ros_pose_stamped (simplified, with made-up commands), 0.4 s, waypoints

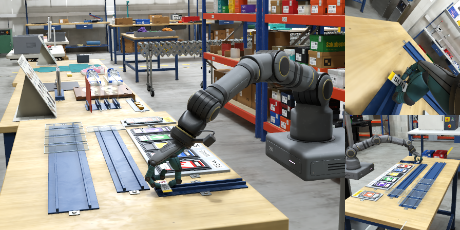R 614 335 3, 0 1 -100, 100 0 0, 10, tips 14 22 90, 15 52 92, 5 36 61. Base. Camera 849 1494 423, -21 -96 -20, -97 22 -2
pose: {position: {x: 0.6139, y: 0.3346, z: 0.0029}, orientation: {x: -0.708, y: -0.706, z: -0.001, w: 0.004}}
gripper: {position: 0.0098}
thumb: {thumb_x: 0.0144, thumb_y: 0.0218, thumb_z: 0.0903}
index: {index_x: 0.0148, index_y: 0.0523, index_z: 0.0916}
middle: {middle_x: 0.0053, middle_y: 0.0361, middle_z: 0.0608}
base: {forward: 0.0000, left: 0.0000, turn_left: 0.000}

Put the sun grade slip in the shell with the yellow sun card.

pose: {position: {x: 0.6012, y: 0.1981, z: 0.0317}, orientation: {x: -0.708, y: -0.707, z: 0.006, w: -0.005}}
gripper: {position: 0.0082}
thumb: {thumb_x: 0.0144, thumb_y: 0.0227, thumb_z: 0.0897}
index: {index_x: 0.0148, index_y: 0.0505, index_z: 0.0908}
middle: {middle_x: 0.0052, middle_y: 0.0361, middle_z: 0.0614}
base: {forward: -0.0001, left: 0.0000, turn_left: 0.000}
